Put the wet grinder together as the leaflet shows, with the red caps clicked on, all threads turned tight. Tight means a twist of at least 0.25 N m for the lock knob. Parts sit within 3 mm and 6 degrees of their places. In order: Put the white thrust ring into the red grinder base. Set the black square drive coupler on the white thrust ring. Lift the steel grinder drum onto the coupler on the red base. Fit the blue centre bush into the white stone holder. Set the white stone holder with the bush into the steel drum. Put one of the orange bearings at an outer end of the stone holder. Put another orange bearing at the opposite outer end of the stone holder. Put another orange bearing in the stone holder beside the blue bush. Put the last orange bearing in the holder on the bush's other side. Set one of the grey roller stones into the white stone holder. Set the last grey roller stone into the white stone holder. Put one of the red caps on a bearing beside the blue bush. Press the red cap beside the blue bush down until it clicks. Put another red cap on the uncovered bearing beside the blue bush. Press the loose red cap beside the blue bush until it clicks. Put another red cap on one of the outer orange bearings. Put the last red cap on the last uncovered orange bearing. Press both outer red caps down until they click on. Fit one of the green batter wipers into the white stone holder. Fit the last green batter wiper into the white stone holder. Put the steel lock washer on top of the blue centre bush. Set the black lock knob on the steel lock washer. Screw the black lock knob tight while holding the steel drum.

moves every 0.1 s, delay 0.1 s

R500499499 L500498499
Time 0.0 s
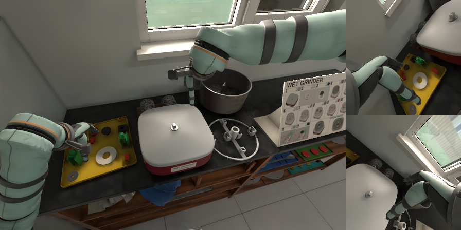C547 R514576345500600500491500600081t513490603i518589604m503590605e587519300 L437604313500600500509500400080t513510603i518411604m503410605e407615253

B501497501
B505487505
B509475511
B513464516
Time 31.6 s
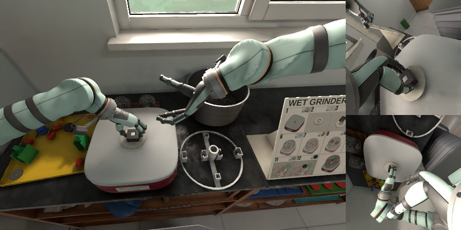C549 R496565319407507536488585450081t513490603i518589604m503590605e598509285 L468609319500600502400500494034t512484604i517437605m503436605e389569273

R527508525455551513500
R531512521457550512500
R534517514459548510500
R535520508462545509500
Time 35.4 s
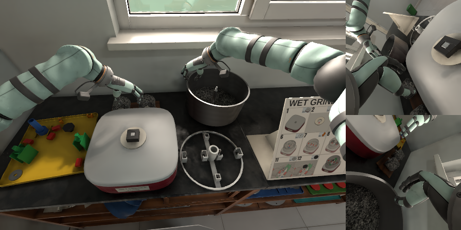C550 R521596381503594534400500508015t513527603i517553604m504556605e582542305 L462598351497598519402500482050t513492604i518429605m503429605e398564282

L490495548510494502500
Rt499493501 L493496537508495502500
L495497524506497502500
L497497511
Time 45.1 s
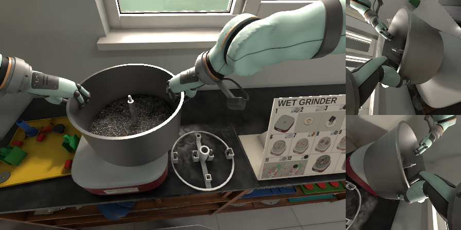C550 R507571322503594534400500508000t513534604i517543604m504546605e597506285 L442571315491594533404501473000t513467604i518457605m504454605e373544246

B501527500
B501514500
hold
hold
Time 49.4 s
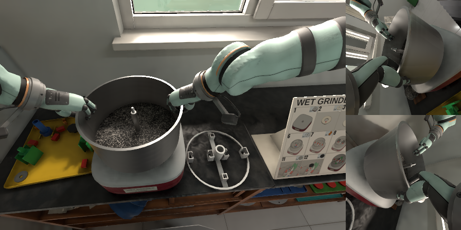C550 R507582321502594534400500507000t513534604i518543604m504547605e595511289 L442582315491594533404500473000t513467604i518457605m504454605e371548245

R501498496 L502498497m501520485
R501498495501500500500 L502497496
R501497495502500500500 L501496495502500500500
R501497496 L501497495
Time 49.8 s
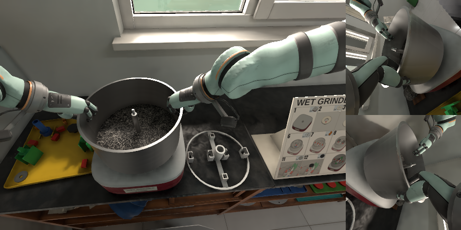C550 R507583321502594534400500507000t513534604i517543604m504547605e595512289 L442584315491594533404500474000t512467604i518458605m504454605e371549245

R501498496501501500500 L501497496502499501500
hold
hold
L501497497500500500500
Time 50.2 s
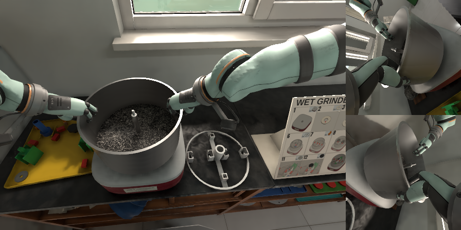C550 R507584321502593536400500507000t513534604i517543604m504547605e595512290 L442584314491593535404501473000t512467604i518458605m503454605e370549244

hold
hold
R501503498t506536477i498480488m501486492 L501502498t506464478i498521488m501516490
R501504498t502514495i499493497m500495498 L501503498t502486495i499508497m500506497
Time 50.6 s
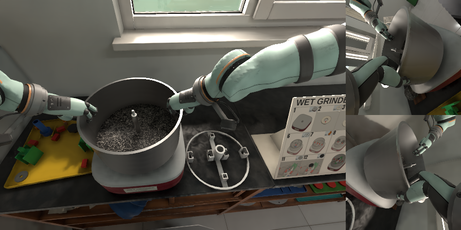C550 R507584321502593536400500507000t513534604i517543604m504547605e595512290 L442584314491593535404501474000t512467604i518458605m503454605e370549244

Rt501500500i500501500m501500500 Lt500501500i500499500m500499500
Rt502499500i500501500m502501500 Li500499500m500498500
R501502500500500500500t502498500i500502500m501502500 Lt502501500i500498500m500498500
Rt501498500i500502500m500503500 Lt501501499i500498499m500497500
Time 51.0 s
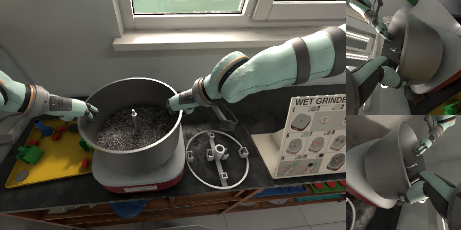C549 R507585321502593536400500507002t511532604i517545605m503548605e594513291 L442585315491593535404501473002t511469605i518456605m503453605e370550245

Rt501494500i500506500m500506500 Lt501506499i500494499m500494500
R501496498t501488500i500512500m500511500 L501496499t501512499i500488500m500489500
R501487498t500485500i500517501m500515500 L501485499t501515500i500484501m500485501
R501476498t500483500i500519501m500517500 L500473499i500487501m500489501
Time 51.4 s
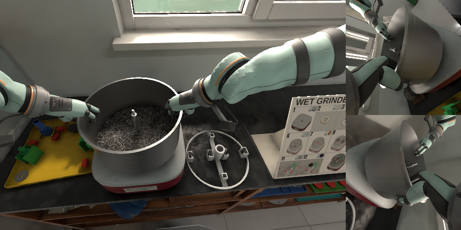C549 R507585321502593536400500507014t513526604i517551605m503554605e595513291 L442585315491593535404501473013t512474604i518450604m503447605e370550245

R502466499t500487500e502481486 L499464499500499500500m500495500
R505463499499500500500i500508500m500506500 L495461500499497500500t500502500m500499500
R512471497497499500500t500496500 L484471505498493499500
R520484496494498500500 L473485510496488499500i500499500
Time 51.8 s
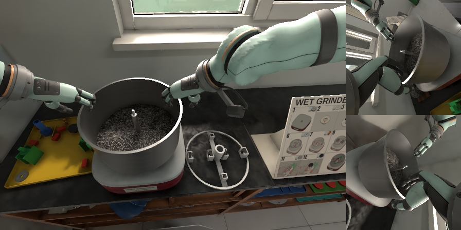C549 R508572321502593536400500507048t513510605i517569606m503570605e596507285 L440572315490593534404501471035t513485604i518437605m503437605e371544246

R527501496493497500500 L462501514495483498500
R531516496492496501500 L454514517494480497500
R531531495491496500500 L451525518494478497500
R529542495492496500500 L451531518495478497500
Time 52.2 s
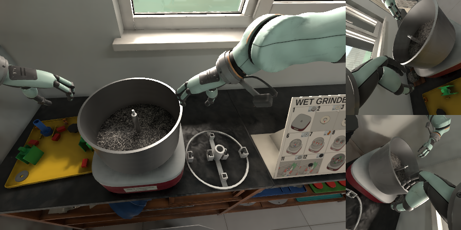C549 R518572320500596526400499502050t513508605i517570606m503570605e606512281 L424571321487596524414501450036t513485604i518436605m503436605e370541240

R529548495492496500500 L451535517495479496500
R529550495492497499500e511524501 L451535517495479496500
R529550495492497499500 L452536517496478496500
R528548495492496499500 L451535517496478496500
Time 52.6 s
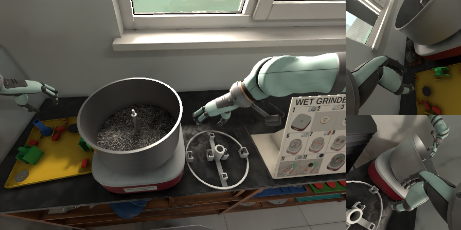C549 R531593317499599514400500497050t513508605i517570606m503570605e614524280 L402586328488599512434501425036t513485604i518436605m503436605e369544238

R527547495493496499500 L451535516497479495500
R525544496494497499500 L452536516498479495500
R518534497495498499500 L453535516498479495500
R510523498e497512506 L456533514498481495500
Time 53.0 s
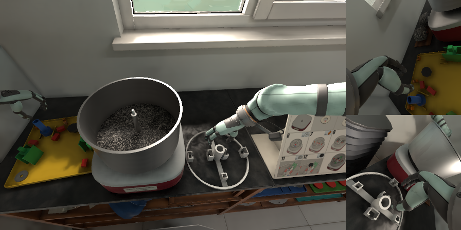C550 R543614315500600503400500492050t513508605i517570606m503570605e617536281 L381602336494600503462501408036t513485604i518436605m503436605e369552241

R504512498499500500500 L468528510499486497500
L481522505500491499500
L493513502
hold
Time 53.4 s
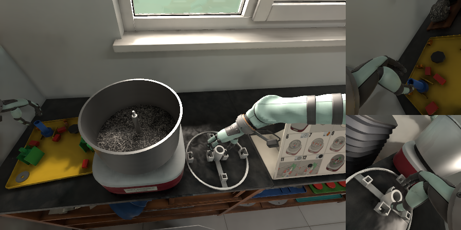C549 R545622315500600500400500491050t513508605i517570606m503570605e617540282 L367616341500600500482500402036t513485604i518436605m503436605e371561246

hold
L501498499500500500500
hold
hold
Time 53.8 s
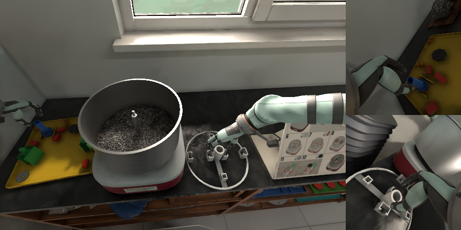C549 R545622315500600500400500491050t513508605i517570606m503570605e617540282 L366617341500600500483500401036t513485604i518436605m503436605e371562247

hold
R502500500 L501502499501499500500
R503501501500499500500 L500506499
R502503500 L500511498500499500500
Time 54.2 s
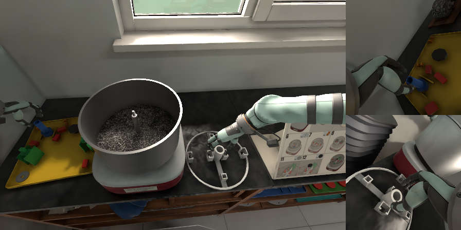C549 R546622316500600500400500491050t513508605i517570606m503570605e617540282 L366618341500600501484501401036t513485604i518436605m503436605e371562247

R501505499 L500513498
R501508499 L500508499
R500511499
R500513499 L501498499
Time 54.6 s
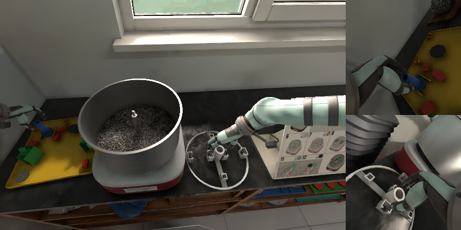C549 R546626316500600500400500490050t513508605i517570606m503570605e617542283 L366623341500600500485500401036t513485604i518436605m503436605e372565247

R501513499
R501507499
hold
hold
